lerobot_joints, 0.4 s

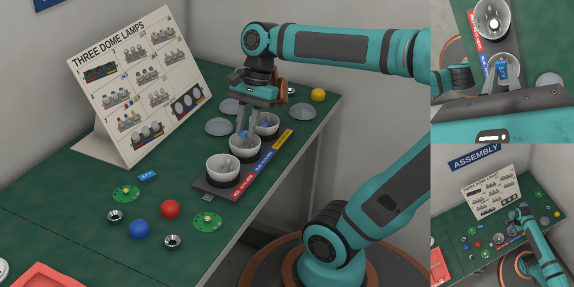R joints -8 -33 135 19 82 76, 295 108 885, -10 31 -94, 94 33 0, 21. Camera -503 890 1612, 63 -54 -57, -65 -76 0
{"j1.pos": -8.5, "j2.pos": -33.0, "j3.pos": 134.8, "j4.pos": 19.2, "j5.pos": 82.1, "j6.pos": 76.0, "grip.pos": 19}

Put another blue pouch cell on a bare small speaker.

{"j1.pos": -10.9, "j2.pos": -33.2, "j3.pos": 134.8, "j4.pos": 16.5, "j5.pos": 80.9, "j6.pos": 78.8, "grip.pos": 14}
